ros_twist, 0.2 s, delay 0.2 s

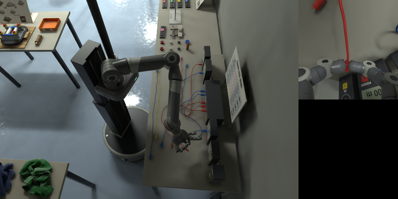R 646 -130 79, 42 -10 -90, 41 91 8, 4, tips 0 -17 158, 30 123 158, 0 11 160, -30 118 163. Base. Camera 731 -588 1507, -30 42 -86, 89 45 -8

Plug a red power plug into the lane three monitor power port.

twist: {linear: {x: 0.037, y: 0.084, z: 0.008}, angular: {x: -0.04, y: 0.01, z: 0.69}}
gripper: {position: 0.000}
thumb: {thumb_x: 0.000, thumb_y: 0.000, thumb_z: 0.000}
index: {index_x: 0.000, index_y: 0.000, index_z: 0.000}
middle: {middle_x: 0.000, middle_y: 0.000, middle_z: 0.000}
ring: {ring_x: 0.000, ring_y: 0.000, ring_z: 0.000}
cmd_vel: {linear: {x: 0.000, y: 0.000}, angular: {z: 0.00}}
